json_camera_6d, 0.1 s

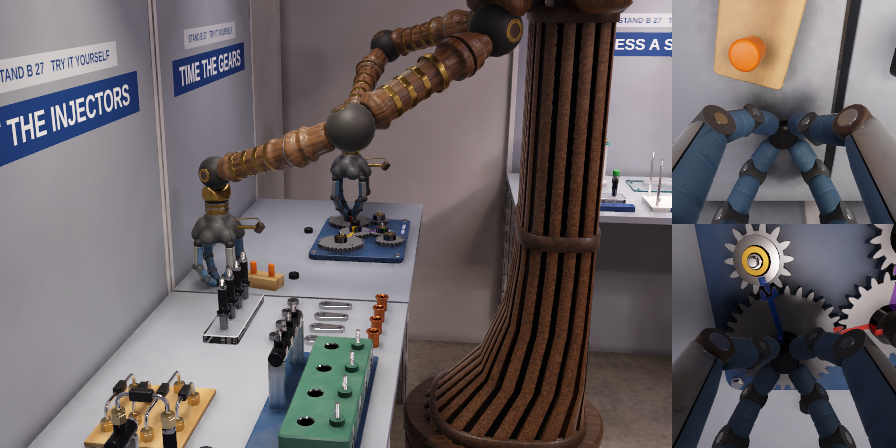R 46 -46 2493, 0 96 29, -80 17 -57, 20, tips 0 -19 178, 20 1 177, 0 21 178, -20 0 177. L -298 143 2051, 1 96 29, 60 23 -77, 21, tips 0 19 178, 20 0 177, 0 -22 178, -21 0 177. Base. Camera 742, 0 -96 -29
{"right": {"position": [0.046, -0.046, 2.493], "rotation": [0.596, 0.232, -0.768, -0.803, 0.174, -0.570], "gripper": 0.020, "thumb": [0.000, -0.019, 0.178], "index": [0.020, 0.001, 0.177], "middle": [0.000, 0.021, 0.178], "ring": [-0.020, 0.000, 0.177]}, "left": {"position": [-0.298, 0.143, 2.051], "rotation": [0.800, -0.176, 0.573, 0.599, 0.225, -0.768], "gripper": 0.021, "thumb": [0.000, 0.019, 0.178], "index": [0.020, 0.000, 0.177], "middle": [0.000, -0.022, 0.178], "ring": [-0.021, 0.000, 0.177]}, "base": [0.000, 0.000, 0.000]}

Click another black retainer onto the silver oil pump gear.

{"right": {"position": [0.047, -0.034, 2.496], "rotation": [0.596, 0.232, -0.769, -0.803, 0.175, -0.570], "gripper": 0.006, "thumb": [0.000, 0.004, 0.162], "index": [-0.012, -0.001, 0.156], "middle": [0.000, -0.014, 0.154], "ring": [0.013, 0.001, 0.154]}, "left": {"position": [-0.298, 0.143, 2.051], "rotation": [0.800, -0.176, 0.573, 0.599, 0.225, -0.768], "gripper": 0.006, "thumb": [0.000, 0.001, 0.167], "index": [-0.004, 0.001, 0.162], "middle": [0.000, 0.005, 0.162], "ring": [0.004, -0.001, 0.163]}, "base": [0.000, 0.000, 0.000]}
